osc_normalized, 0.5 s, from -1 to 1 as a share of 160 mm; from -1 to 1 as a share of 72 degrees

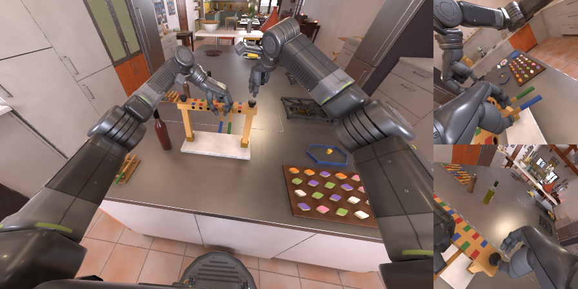R 656 -112 335, 0 0 -100, 100 5 0, 20, tips 15 29 124, 24 64 125, 7 65 126, -10 40 66, -21 39 60. L 578 19 284, -4 -18 -98, 8 98 -18, 19, tips 15 -29 125, 23 -64 126, 6 -64 125, -10 -40 66, -21 -39 60. Base. Head 4 45. Camera 76 4 604, 70 4 -71, 6 -100 0

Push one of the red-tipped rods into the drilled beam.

[-0.002, 0.007, 0.002, 0.000, 0.000, 0.000, 0.58, 0.000, 0.000, 0.000, 0.000, 0.000, 0.000, 0.000, 0.000, 0.000, 0.000, 0.000, 0.000, 0.000, 0.000, 0.000, -0.116, 0.700, 0.078, 0.055, 0.040, 0.391, 0.60, 0.000, 0.000, 0.000, 0.000, 0.000, 0.000, 0.000, 0.000, 0.000, 0.000, 0.000, 0.000, 0.000, 0.000, 0.000, 0.000, 0.000, 0.000, 0.000, 0.000]
